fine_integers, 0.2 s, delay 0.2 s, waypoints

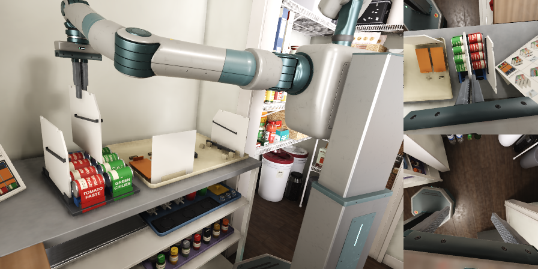R 278 -496 143, 0 0 -100, 0 -100 0, 128. L 355 814 331, 0 0 -100, -40 92 0, 6. Base. Camera -527 752 467, 87 -40 -29, -39 -92 10
27792,-49639,14317,31416,-1,-34,12800,35523,81372,33087,6341,-30751,49,580,0,0,0

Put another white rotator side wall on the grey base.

27788,-49652,14311,31426,-1,-17,12800,35523,81372,27087,6343,-30774,-81,0,3,-7,-3
